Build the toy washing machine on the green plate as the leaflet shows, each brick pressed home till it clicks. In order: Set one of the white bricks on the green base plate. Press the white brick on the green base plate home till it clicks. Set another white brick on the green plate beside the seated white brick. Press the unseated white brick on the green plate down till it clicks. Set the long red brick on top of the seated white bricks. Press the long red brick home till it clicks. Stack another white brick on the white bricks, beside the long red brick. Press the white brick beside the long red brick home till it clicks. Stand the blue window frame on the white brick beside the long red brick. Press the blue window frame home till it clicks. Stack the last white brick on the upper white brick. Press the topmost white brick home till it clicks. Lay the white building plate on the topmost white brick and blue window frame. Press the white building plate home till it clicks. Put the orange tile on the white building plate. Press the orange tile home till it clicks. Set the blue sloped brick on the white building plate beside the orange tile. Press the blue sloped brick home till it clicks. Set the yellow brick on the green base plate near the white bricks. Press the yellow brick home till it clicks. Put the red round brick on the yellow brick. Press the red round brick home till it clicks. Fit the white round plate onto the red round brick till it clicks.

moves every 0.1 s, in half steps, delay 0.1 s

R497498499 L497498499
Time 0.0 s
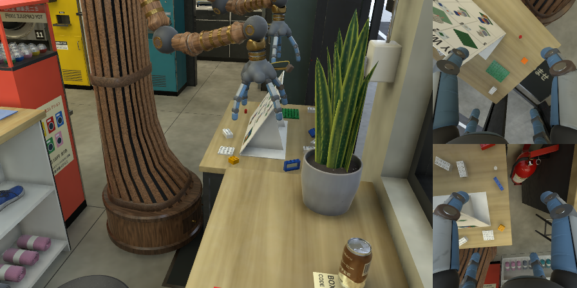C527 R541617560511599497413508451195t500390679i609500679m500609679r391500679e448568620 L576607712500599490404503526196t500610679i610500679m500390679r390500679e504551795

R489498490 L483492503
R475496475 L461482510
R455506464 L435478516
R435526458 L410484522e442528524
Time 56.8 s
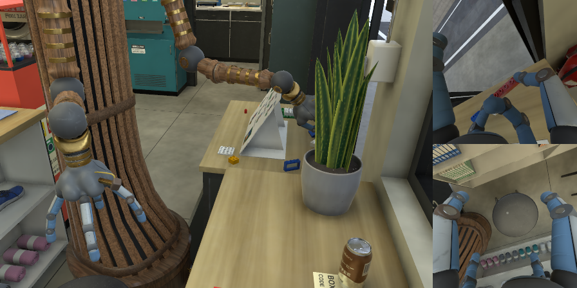C527 R427647428510599494404508474195t500390679i609500679m500609679r391500679e380593527 L610642571572570502503500400060t500540679i640500661m499460679r526500613e472589627

L477414559
L477418563500502500500
L476422569
L473426574
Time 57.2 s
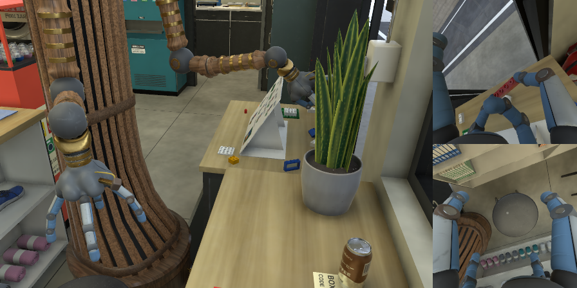C527 R427647428510599494404508474195t500390679i609500679m500609679r391500679e380593527 L605623584572569500501499400060t500540679i640500661m499460679r526500613e462591629

L471432578502502501500
L469438580
L470444587500502500500
L471448589
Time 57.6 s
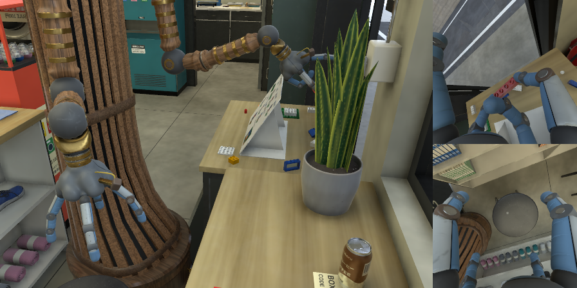C527 R427647428510599494404508474195t500390679i609500679m500609679r391500679e380593527 L598608600572570499499500400060t500540679i640500661m499460679r526500613e454592631

L470454591500502500500
L469460596
L472468599502502501500
L472476599
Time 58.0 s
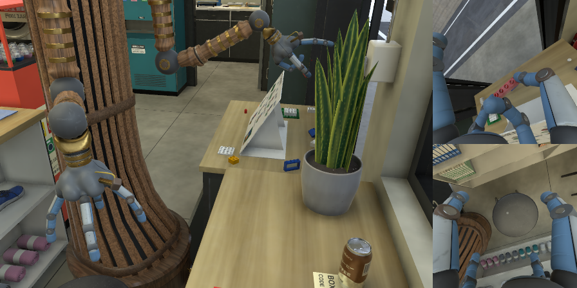C527 R427647428510599494404508474195t500390679i609500679m500609679r391500679e380593527 L591597620572569497497499400060t500540679i640500661m499460679r526500613e447593631

L471482601500502500500
L471486604
L474494603500502500500
L476502604
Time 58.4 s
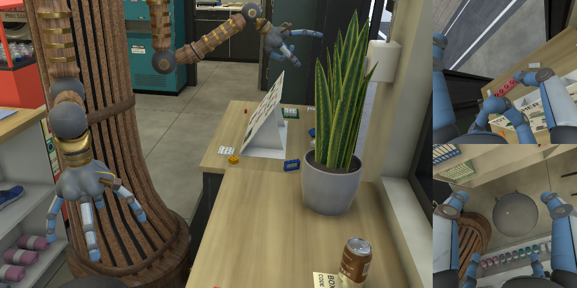C527 R427647428510599494404508474195t500390679i609500679m500609679r391500679e380593527 L585593643572569496495500400060t500540679i640500661m499460679r526500613e444593632

L478506605500502500500
L481512603
L486520603501500503500
L490524603501502503500
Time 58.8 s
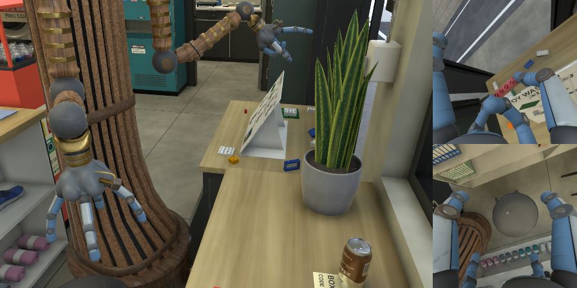C527 R427647428510599494404508474195t500390679i609500679m500609679r391500679e380593527 L581595666572569495493500400060t500540679i640500661m499460679r526500613e444593634

L495532599
L500540595500502500500
L505548591501502498500
L511554588501502498500
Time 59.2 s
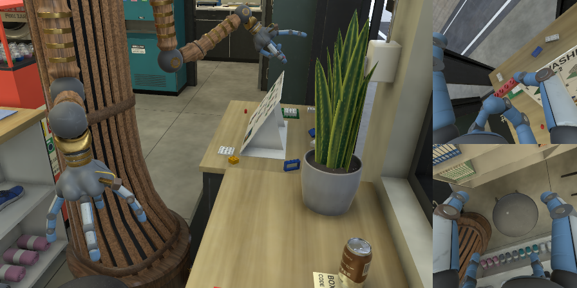C527 R427647428510599494404508474195t500390679i609500679m500609679r391500679e380593527 L580602688571570493491499400060t500540679i640500661m499460679r526500613e450593639

L519564578
L526570566502502501500
L533578550e531492530
L541584533500500500500
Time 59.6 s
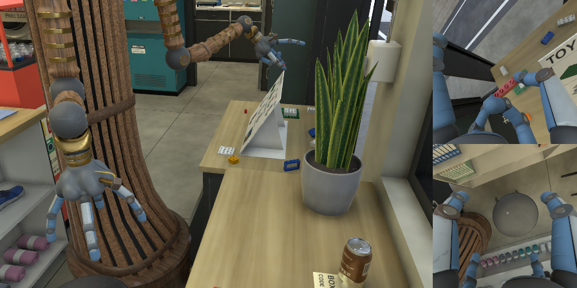C527 R427647428510599494404508474195t500390679i609500679m500609679r391500679e380593527 L584617705571570491488500401060t500540679i640500661m499460679r526500613e458591645

L545588517500500500500
L551588500502502501500
L546590490503502499500
L536592482
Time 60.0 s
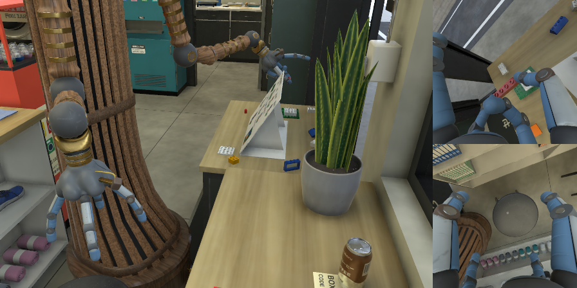C527 R427646428510599494404508474195t500390679i609500679m500609679r391500679e380593527 L595636710571570490487499401060t500540679i640500661m499460679r526500613e466589651

L520592474502502501500
L505588468
L494572466
L491554472501500498500
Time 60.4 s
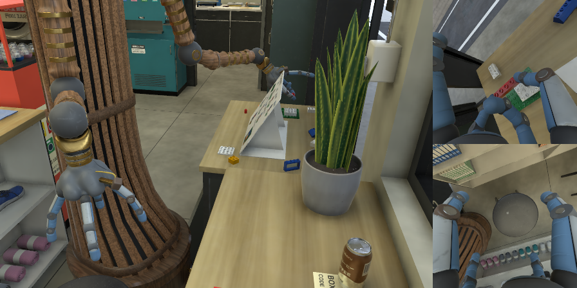C527 R428646428510599494404508474195t500390679i609500679m500609679r391500679e380593527 L601657706570570489485499401060t500540679i640500661m499460679r526500613e469588652

L491538481
L493528489
L496514495
hold
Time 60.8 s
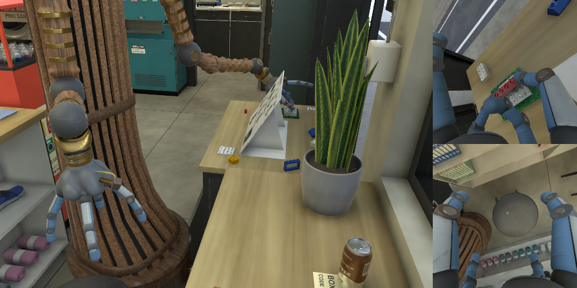C527 R427647428510599494404508474195t500390679i609500679m500609679r391500679e380593527 L599667702571570489485500401060t500540679i640500661m499460679r526500613e469589651

hold
hold
L498498499500502500500
L499498497
L500500496502502501500
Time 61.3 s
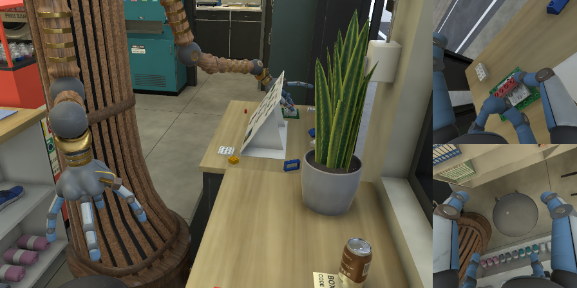C527 R427647428510599494404508474195t500390679i609500679m500609679r391500679e380593527 L599668701571570489484500401060t500540679i640500661m499460679r526500613e469588651

L500502496504504500500
L499502497
L498502499
L497502501
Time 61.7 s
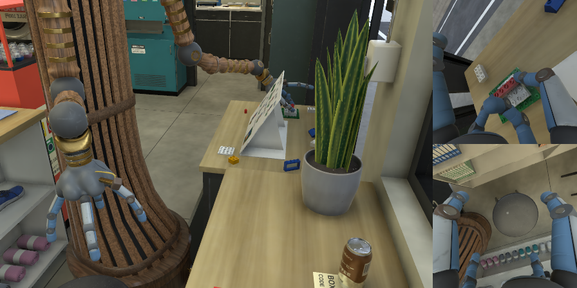C527 R427647428510599494404508474195t500390679i609500679m500609679r391500679e380593527 L600669701570570489482502402060t500540679i640500661m499460679r526500613e469588651

L497502501
hold
hold
Lt500508500m500492500
Lt500513500m500494499
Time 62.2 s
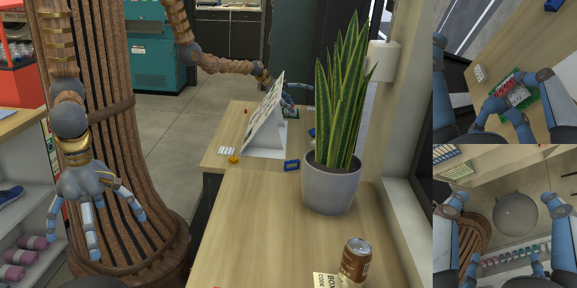C527 R427647428510599494404508474195t500390679i609500679m500609679r391500679e380593527 L600669701570570489482502402060t500540679i640500661m499460679r526500613e469588651

Lt500512499
Lt500506500m500492500
Lt500499500m500495501
hold
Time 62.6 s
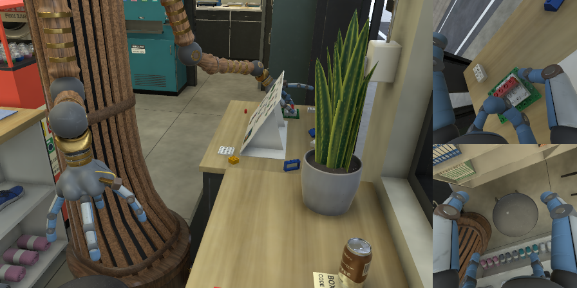C527 R427647428510599494404508474195t500390679i609500679m500609679r391500679e380593527 L600670701570570489482502402079t500552678i640500661m499454678r526500613e469588651

hold
Lm501500500
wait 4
L497496498
hold
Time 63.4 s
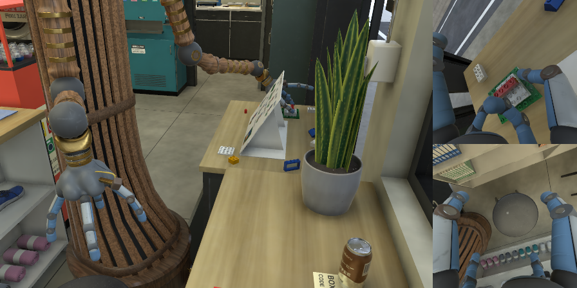C527 R427647428510599494404508474195t500390679i609500679m500609679r391500679e380593527 L600669701570570489482502402080t500550679i640500661m500450679r526500613e469588651

hold
hold
L498480499
L498462503
L501464526
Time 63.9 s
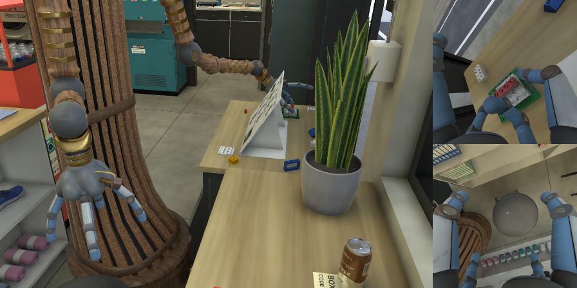C527 R427647428510599494404508474195t500390679i609500679m500609679r391500679e380593527 L600668701570570489482502402080t500550679i640500661m500450679r526500613e469589650

L506476550
L509488552
L507498544
L502504529
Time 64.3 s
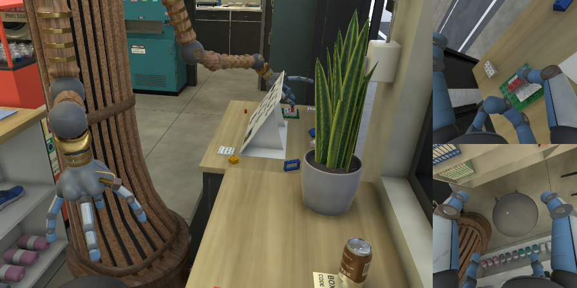C527 R427647428510599494404508474195t500390679i609500679m500609679r391500679e380593527 L601662709570570489482502402080t500550679i640500661m500450679r526500613e472587654

L499506518
L498512508
L497514505
L495516504
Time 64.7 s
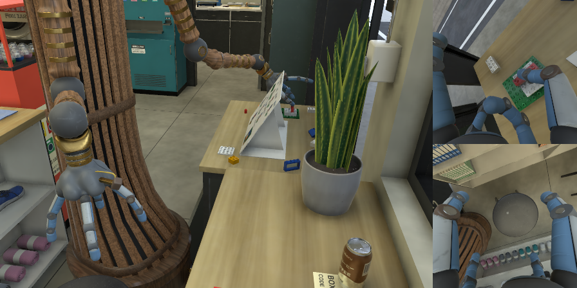C527 R427646428510599494404508474195t500390679i609500679m500609679r391500679e380593527 L602665714570570488482502402080t500549679i640500661m500450679r526500613e476585658

L495522501
L496518500t500500501e498500508
hold
L497506498t500500502
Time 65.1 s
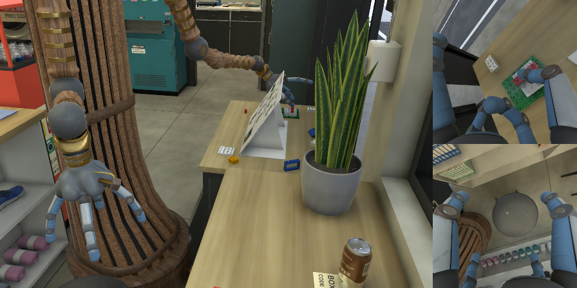C527 R427647428510599494404508474195t500390679i609500679m500609679r391500679e380593527 L602666714571569487482500402080t500550678i640500661m500450679r526500613e477584659

L496496495t500499502
L499486495t500499501
L500478493t500499500
L498472496t500500499
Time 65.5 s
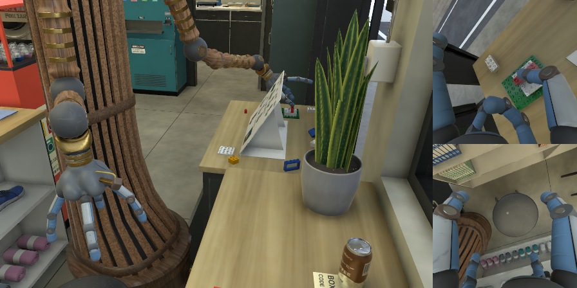C527 R428647428510599494404508474195t500390679i609500679m500609679r391500679e380593527 L601665714570570488483501402080t500549680i640500661m500450679r526500613e475585659

L497468501
L498478499t500501499
L498492499
hold
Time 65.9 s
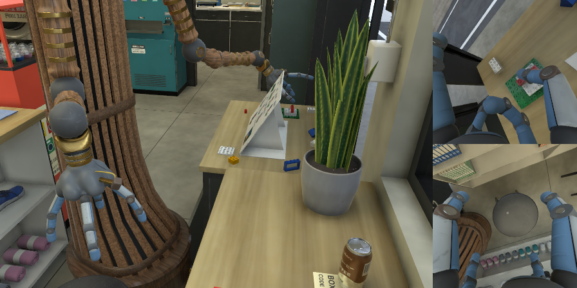C527 R427646428510599494404508474195t500390679i609500679m500609679r391500679e380593527 L601660714570570489482502402080t500549679i640500661m500450679r526500613e474586657

hold
L498470499499502502500
L498436499500504504500
L497412501502506508500
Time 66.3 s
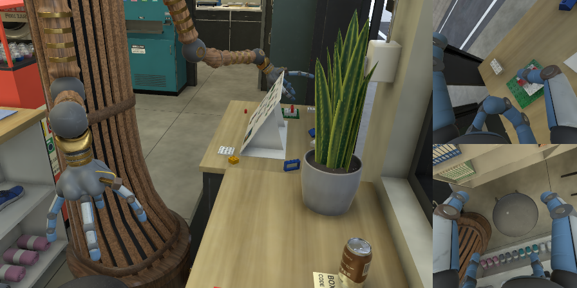C527 R428646428510599494404508474195t500390679i609500679m500609679r391500679e380593527 L602655714569571488481501402080t500550679i640500661m500450679r526500613e474586657

L498398499501510510500
L499390497501512510500
L502390489503512511500
L505404464502512513500
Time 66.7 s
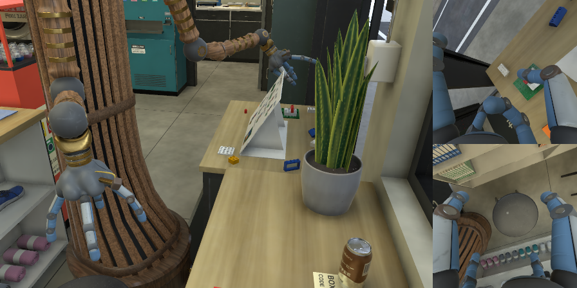C527 R427646428510599494404508474195t500390679i609500679m500609679r391500679e380593527 L601633713563576485475502403080t500550679i640500661m500450679r526500613e475585658

L507422437502512513500
L508452415503512511500
L510478397503512511500
L509492389503512511500
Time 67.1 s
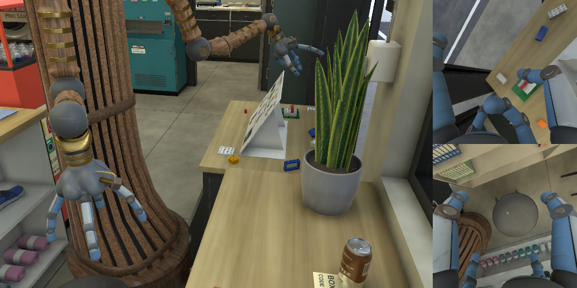C527 R427646428510599494404508474195t500390679i609500679m500609679r391500679e380593527 L603620698555582482466501406080t500550679i640500661m500450679r526500613e479585657

L510496392505510512500
L510496392505510512500
L510496392503512511500e510500487
L509498394503512511500
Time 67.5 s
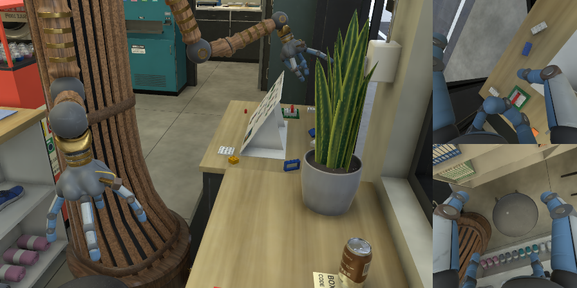C527 R427647428510599494404508474195t500390679i609500679m500609679r391500679e380593527 L605619673546587481459501409080t500550679i640500661m500450679r526500613e479585651

L509496394503512511500
L510496392504512509500
L507496393506510510500
L508496391506510510500
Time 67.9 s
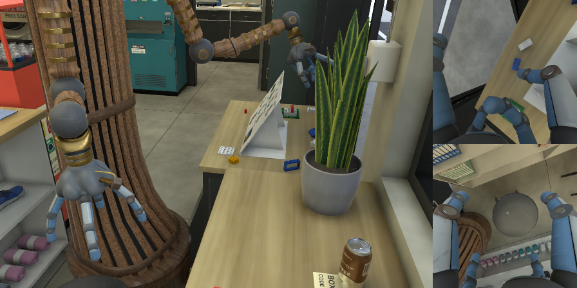C527 R427646428510599494404508474195t500390679i609500679m500609679r391500679e380593527 L608620649536591480451501413080t500550679i640500661m500450679r526500613e483585647

L510498392506512510500
L511506395504512509500
L509518401504512509500
L507546421506510510500
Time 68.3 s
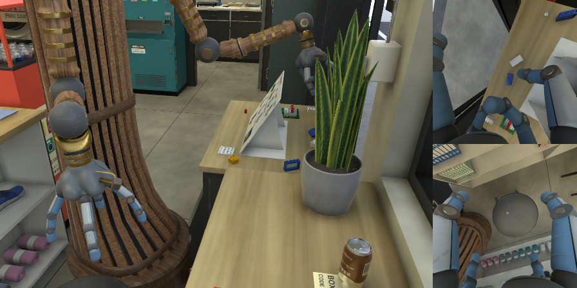C527 R427647428510599494404508474195t500390679i609500679m500609679r391500679e380593527 L610621626528594482444500417080t500550679i640500661m500450679r526500613e489583642

L504574442507510509500
L503592467507512509500e519490495
L502600489505512508500e521488501
L502598501505510508500e522488499
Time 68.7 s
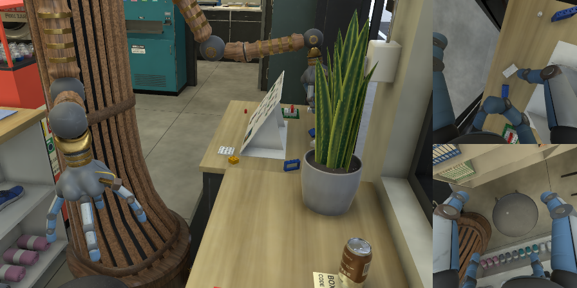C527 R427647428510599494404508474195t500390679i609500679m500609679r391500679e380593527 L611639614518597485437500422080t500550679i640500661m500450679r526500613e495580639

L500592500506508506500e524488495
L499572502505506503500
L499548502502504501500
L496524502
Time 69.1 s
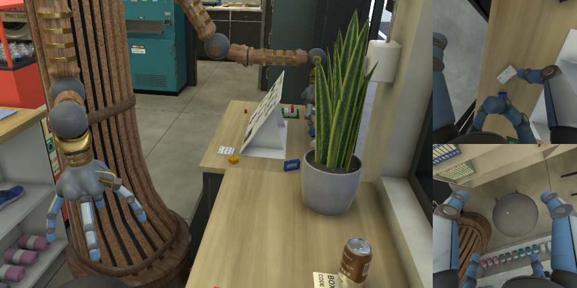C527 R427647428510599494404508474195t500390679i609500679m500609679r391500679e380593527 L612657614513599488432500426080t500550679i640500661m500450679r526500613e500577638

L496506502
hold
hold
L502524497
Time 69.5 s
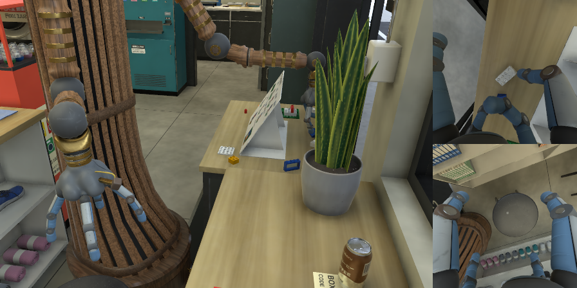C527 R427647428510599494404508474195t500390679i609500679m500609679r391500679e380593527 L612659614513598488432500427080t500550679i640500661m500450679r526500613e500577638

L504548493
L504552493
L502544497
L499534497
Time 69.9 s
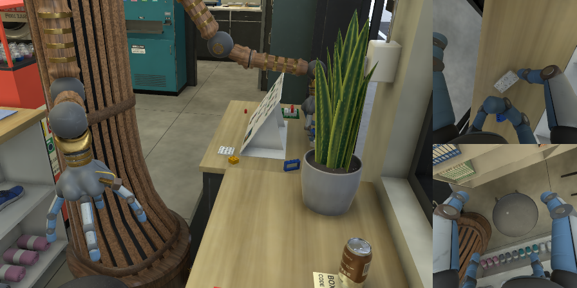C527 R427647428510599494404508474195t500390679i609500679m500609679r391500679e380593527 L613669613512599488432500427080t500550679i640500661m500450679r526500613e503575637

L499524497
L498516499
L497512501501500498500
L498506499
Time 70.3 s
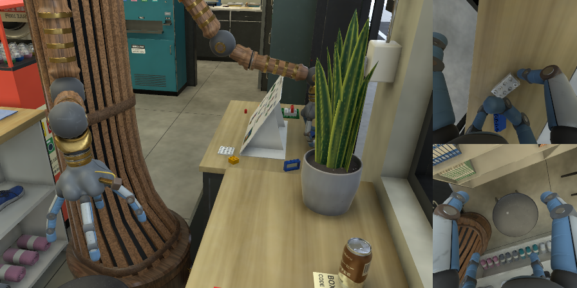C527 R427647428510599494404508474195t500390679i609500679m500609679r391500679e380593527 L613675613513598488432500426080t500550679i640500661m500450679r526500613e505574636

L498500499
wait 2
Lt500490500m500508501
hold
Lm500508500
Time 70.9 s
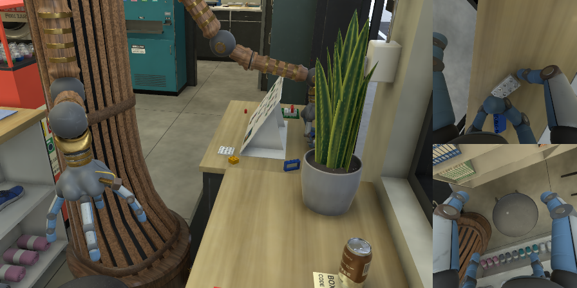C527 R427647428510599494404508474195t500390679i609500679m500609679r391500679e380593527 L613676613513598488432500427077t500548679i640500661m500451679r526500613e505574636

Lm500505499
hold
hold
Lm499504500
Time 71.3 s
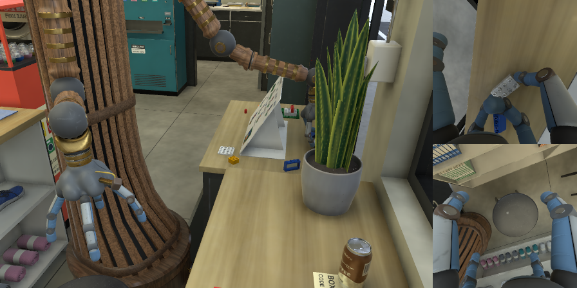C527 R427647428510599494404508474195t500390679i609500679m500609679r391500679e380593527 L613676613513598488432500427062t500540679i640500661m500458679r526500613e505574636

Lt500499499m499505499
Lt500498499m499506499
Lt500497499m500506498
Lt500496499
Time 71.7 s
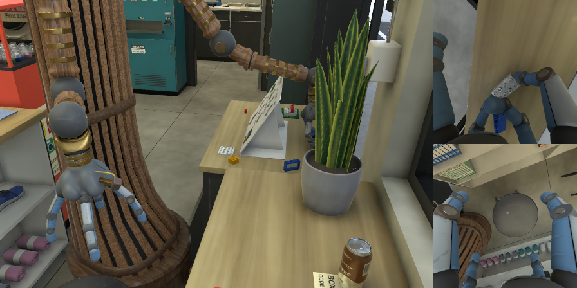C527 R427647428510599494404508474195t500390679i609500679m500609679r391500679e380593527 L613676613513598488432500427061t500541679i640500661m499461679r526500613e505574636

hold
L499494502t500495499m501504498
L500478507t500494499m502503498
L502458517500498500500
L504436528500494500500
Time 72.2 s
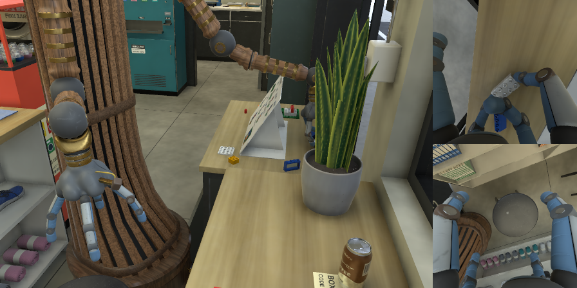C527 R427647428510599494404508474195t500390679i609500679m500609679r391500679e380593527 L613674613513598488432500427060t500539679i640500661m500460679r526500613e505574636

L509420540500492500500
L510412550500490500500
L510410554499490502500
L509412559499490502500e510490527
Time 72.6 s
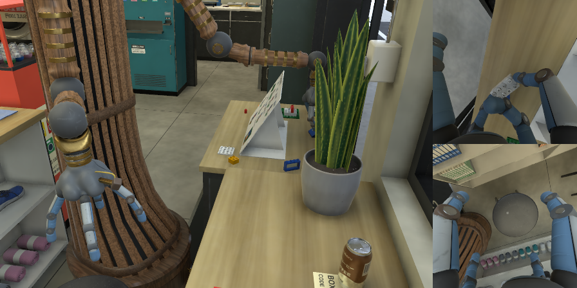C527 R427647428510599494404508474195t500390679i609500679m500609679r391500679e380593527 L615657622514598489437501423060t500538679i640500661m501459679r526500613e502576640

L510412562502488501500e513488529
L507416567502488501500
L505420570499490502500
L504424576499490502500
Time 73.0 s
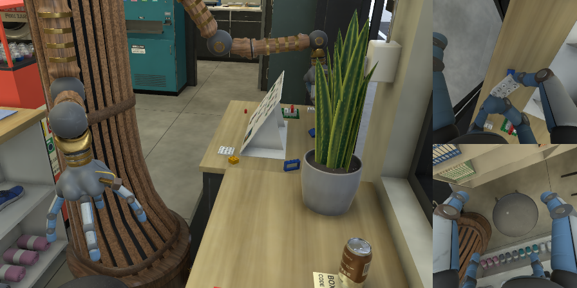C527 R427647428510599494404508474195t500390679i609500679m500609679r391500679e380593527 L617639635515598490444501417060t500538679i640500661m501459679r526500613e502575645

L501428582502490501500
L498438587502488501500
L494448589500488500500
L490456596500490500500
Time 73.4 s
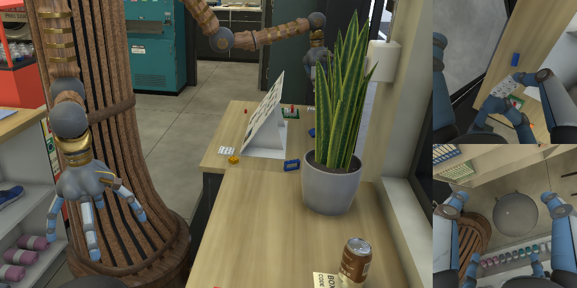C527 R427647428510599494404508474195t500390679i609500679m500609679r391500679e380593527 L618623654516598491451500413060t500538679i640500661m501459679r526500613e505573651

L486466599502490501500
L481480600502490501500
L475494601500488500500
L468508597500488500500e486498536
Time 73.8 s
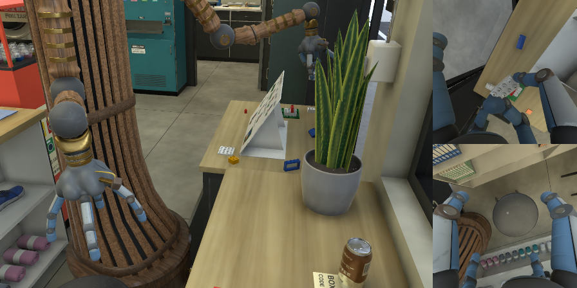C527 R427646428510599494404508474195t500390679i609500679m500609679r391500679e380593527 L615616676516598493458500409060t500538679i640500661m501459679r526500613e505571658

L460522592502490501500
L449540579502490501500
L442554563500488500500
L439568545500488500500
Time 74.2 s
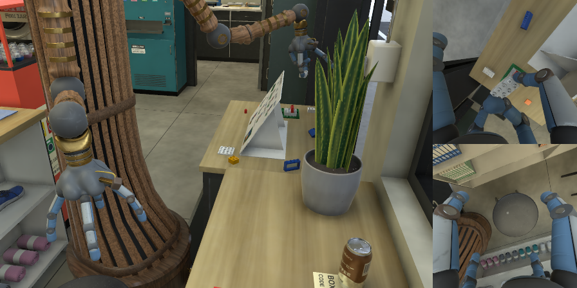C527 R427646428510599494404508474195t500390679i609500679m500609679r391500679e380593527 L607622696516598494465499406060t500538679i640500661m501459679r526500613e500572665

L441576530503490499500
L453588517503490499500
L469596505500488500500
L484598495500490500500
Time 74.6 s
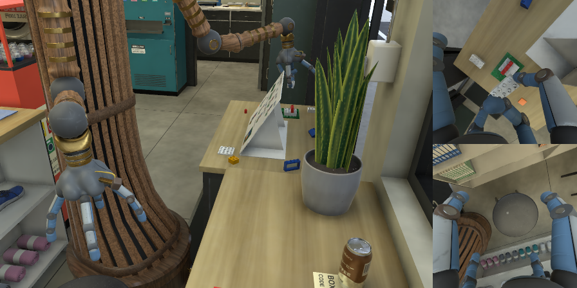C527 R427646428510599494404508474195t500390679i609500679m500609679r391500679e380593527 L595639704517598495473500404060t500538679i640500661m501459679r526500613e490578663

L492592490503490499500
L497574489503492499500
L498554492501494498500
L499536495
